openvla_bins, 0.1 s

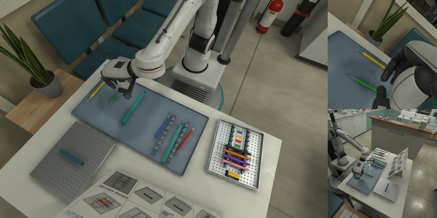R -205 -88 755, -15 40 90, -87 -49 7, 2, tips 24 50 155, 26 84 157, 9 62 105, -14 57 93, -31 55 84. Base. Camera 682, 4 -47 -88

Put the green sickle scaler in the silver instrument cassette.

127 128 129 130 129 130 5 128 128 128 128 128 128 128 128 128 128 128 128 128 128 128 128 128 128
